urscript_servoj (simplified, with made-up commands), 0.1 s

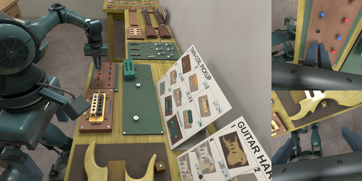R joints 146 48 -112 105 -50 102 -126, 364 -219 1163, 0 0 -100, 0 -100 0, 110. L joints 119 91 -113 133 -86 94 -42, 299 355 933, -1 -1 -100, 99 12 -1, 7. Torso joints 344. Base. Camera 525 -386 1471, -2 73 -68, 100 7 5
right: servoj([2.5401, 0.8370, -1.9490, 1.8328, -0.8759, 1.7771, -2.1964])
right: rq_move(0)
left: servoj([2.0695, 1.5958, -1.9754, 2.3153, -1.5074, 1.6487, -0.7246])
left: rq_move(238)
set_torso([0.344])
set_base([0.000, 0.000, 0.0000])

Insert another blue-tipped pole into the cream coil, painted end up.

left: servoj([2.1512, 1.4209, -2.0174, 2.3486, -1.4132, 1.6026, -0.5368])
left: rq_move(254)
